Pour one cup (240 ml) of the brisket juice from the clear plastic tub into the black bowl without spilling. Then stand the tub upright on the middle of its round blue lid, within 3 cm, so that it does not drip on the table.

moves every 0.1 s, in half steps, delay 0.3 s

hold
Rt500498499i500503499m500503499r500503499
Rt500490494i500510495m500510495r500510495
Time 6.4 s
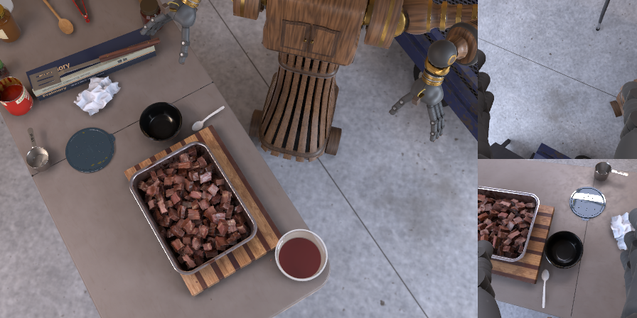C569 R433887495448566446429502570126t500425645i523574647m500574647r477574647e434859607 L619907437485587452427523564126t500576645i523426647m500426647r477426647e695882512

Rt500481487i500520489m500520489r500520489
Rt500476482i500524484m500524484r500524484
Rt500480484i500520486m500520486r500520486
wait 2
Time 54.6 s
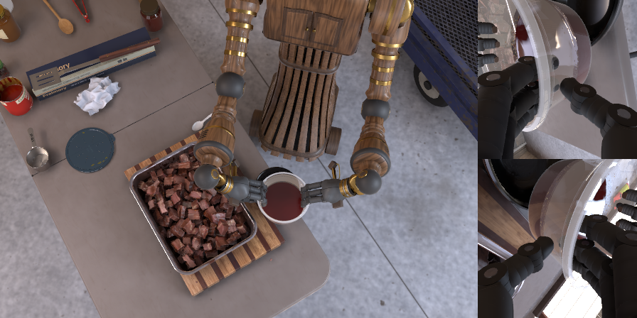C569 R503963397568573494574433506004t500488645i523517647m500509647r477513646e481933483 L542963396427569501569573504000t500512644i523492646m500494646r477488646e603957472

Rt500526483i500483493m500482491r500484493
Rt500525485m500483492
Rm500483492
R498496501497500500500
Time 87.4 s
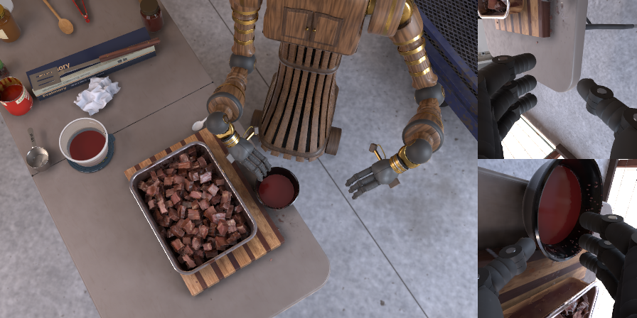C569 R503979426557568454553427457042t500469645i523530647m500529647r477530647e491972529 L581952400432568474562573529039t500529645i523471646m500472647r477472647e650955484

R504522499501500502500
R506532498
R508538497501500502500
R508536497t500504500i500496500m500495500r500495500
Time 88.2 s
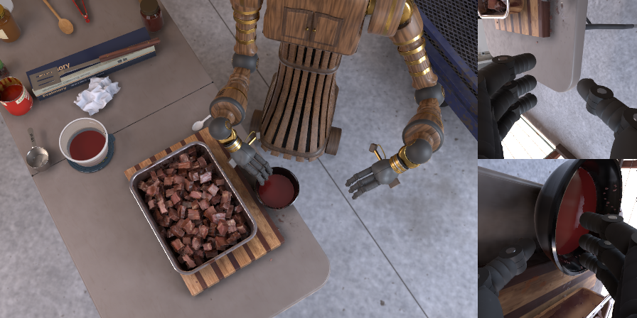C569 R505988425556569455554428456041t500469645i523529647m500528647r477529647e494973531 L581952400432568474562573529039t500529645i523471646m500472647r477472647e650955484

Rt500508498i500496499m500495499r500495499
Rt500502500i500499500m500498500r500498500
Rt500506499i500496500m500496499r500496499
Rt500502501m500496500r500496500
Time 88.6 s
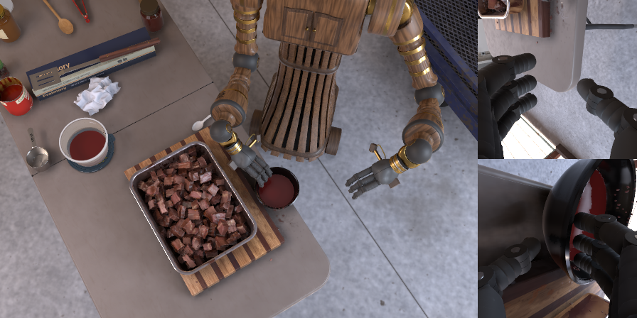C569 R505992425556569454554428456031t500474645i523524646m500523647r477523647e494973532 L581952400432568474562573529039t500529645i523471646m500472647r477472647e650955484

Rt500503501i500496500r500496500
R500500500t500502501i500497501m500497501r500496501
Rt500503501i500497501m500496501r500496501
Rt500504500i500496500m500496500r500495500
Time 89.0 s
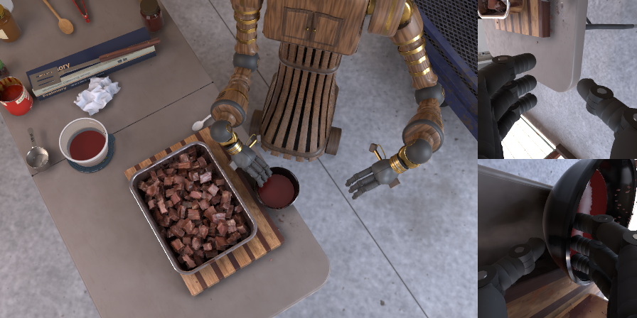C569 R505992425556569454554428456022t500479644i523520646m500519646r477519646e495973532 L581952400432568474562573529039t500529645i523471646m500472647r477472647e650955484

Rt500504500i500495500m500495500r500494500
Rt500505500i500495500m500495500r500494500
Rt500505500i500495500m500495500r500499500
Rt500499500i500495500m500495500
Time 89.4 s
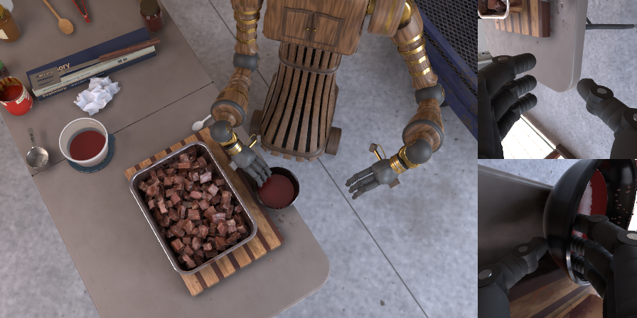C569 R505992425556569454554428456015t500482645i523517647m500515647r477515647e495973532 L581952400432568474562573529039t500529645i523471646m500472647r477472647e650955484

Rt500499500i500494500m500495500
Ri500500499m500495500
Rt500513495i500494497m500495497r500492497
Rt500524489i500489495m500491495r500486495
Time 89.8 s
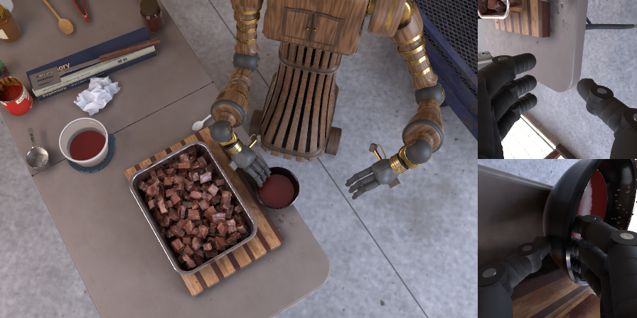C569 R505992425556569454554428456007t500485645i523512647m500509647r477513648e495973532 L581952400432568474562573529039t500529645i523471646m500472647r477472647e650955484

Rt500530483i500484493m500487492r500482492
Rt500528484m500486493
Ri500484493
Rt500526485
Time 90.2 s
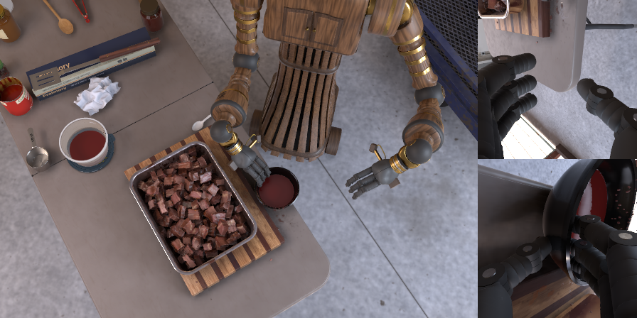C569 R505992425556569455554428456002t500487644i523511647m500507646r477512647e495973532 L581952400432568474562573529039t500529645i523471646m500472647r477472647e650955484

hold
hold
hold
R501496502
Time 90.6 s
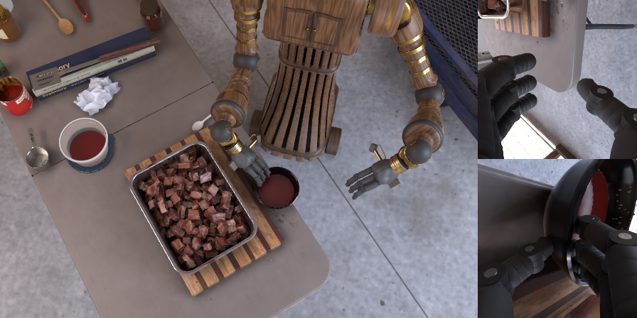C569 R505992425556570455554428456001t500488644i523511646m500507646r477512647e495973532 L581952400432568474562573529039t500529645i523471646m500472647r477472647e650955484

R501494502
R501492502
R500490500
R500486500
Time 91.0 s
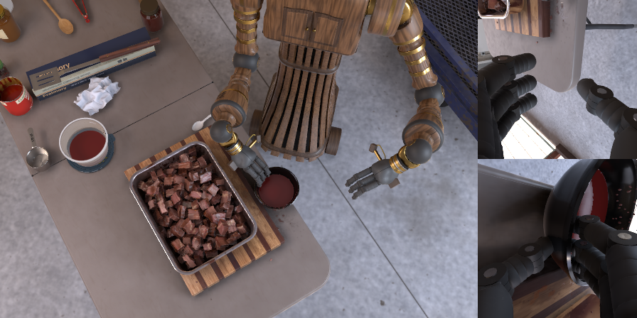C569 R505992425556570455554428456001t500488644i523511646m500507646r477512647e495973532 L581952400432568474562573529039t500529645i523471646m500472647r477472647e650955484

R501484502
R500482503
R500480503i500483492r500482492
R500476503
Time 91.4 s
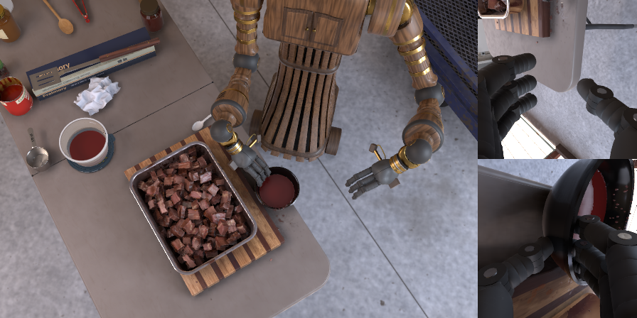C569 R505991425556570455554428456001t500488644i523511647m500507646r477512647e495973531 L581952400432568474562573529039t500529645i523471646m500472647r477472647e650955484

R501476502
R501480502t500524487i500481491m500484492r500480491
R501486502498500497500
R500488500
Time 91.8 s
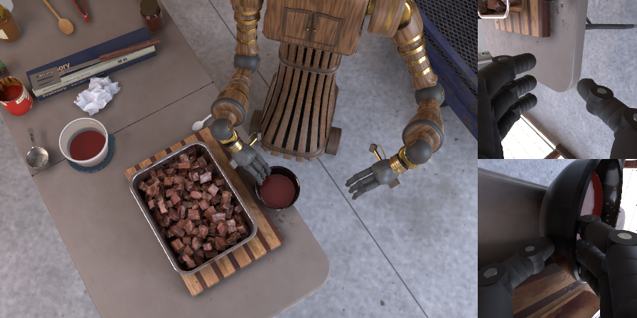C569 R505987425555570455554429456001t500489643i523512647m500508647r477513648e495973530 L581952400432568474562573529039t500529645i523471646m500472647r477472647e650955484

R498490501
hold
R500496503498500497500
hold
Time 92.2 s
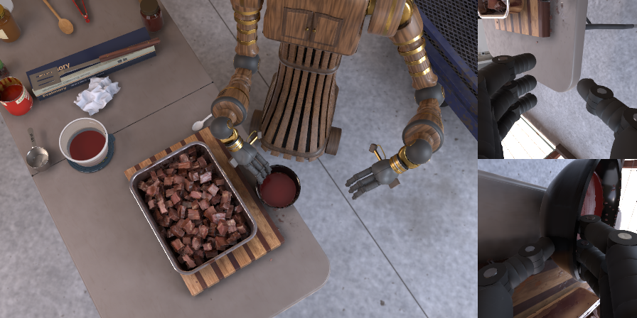C569 R506985425555570455554429456001t500489643i523512647m500508647r477513648e495972529 L581952400432568474562573529039t500529645i523471646m500472647r477472647e650955484

hold
hold
hold
hold
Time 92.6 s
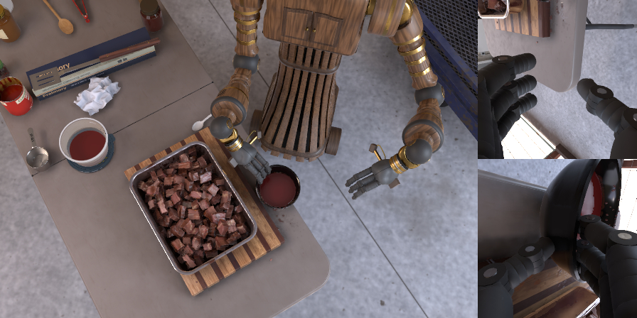C569 R505984425556570455554428456001t500489643i523512647m500508647r477513648e495972529 L581952400432568474562573529039t500529645i523471646m500472647r477472647e650955484

hold
hold
hold
Rt500523488i500480490m500484491r500479490
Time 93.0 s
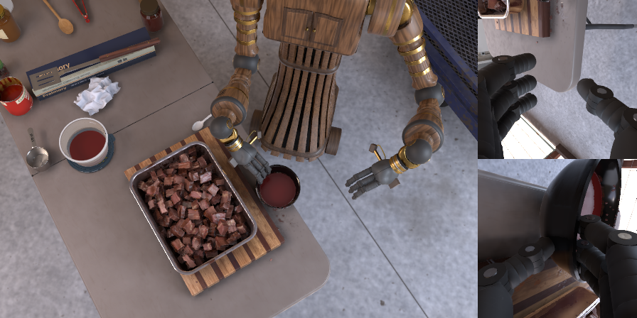C569 R505984425556570455554428456001t500489643i523512647m500508647r477513648e495972530 L581952400432568474562573529039t500529645i523471646m500472647r477472647e650955484

hold
hold
hold
R498494504
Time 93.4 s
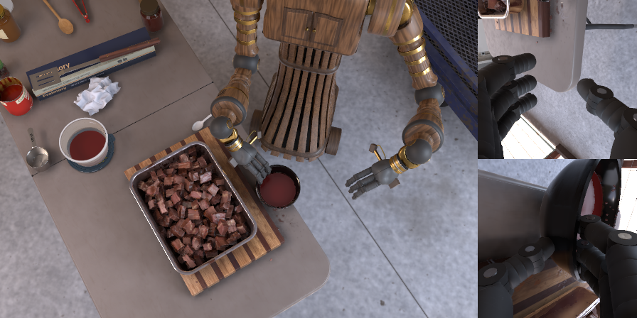C569 R505984425556570455554428456001t500489643i523512647m500508647r477513648e495972530 L581952400432568474562573529039t500529645i523471646m500472647r477472647e650955484

R497492505496500495500
R493490508495498494500
R489486512495498494500
R484480518494498492500
